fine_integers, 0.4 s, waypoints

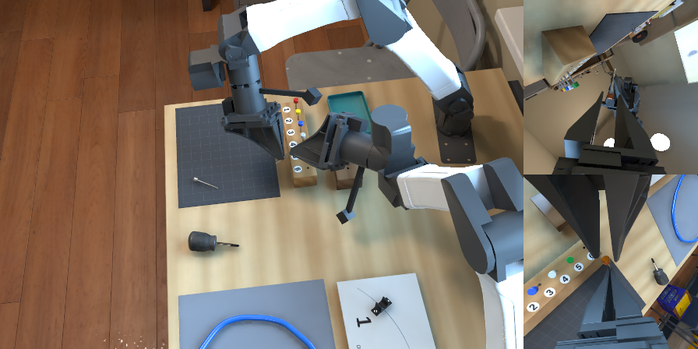R 412 -158 87, -15 51 -85, 29 84 45, 2. L 376 -149 102, 83 -52 -18, 51 59 63, 25. Camera 364 576 1045, 7 -58 -81, -100 -4 -5
41181,-15769,8720,-3642,-28021,-7365,172,37601,-14936,10193,10299,14211,985,2467

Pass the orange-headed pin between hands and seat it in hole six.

41191,-15779,8717,-3638,-28026,-7362,0,38295,-15578,10250,10339,14085,1001,2439
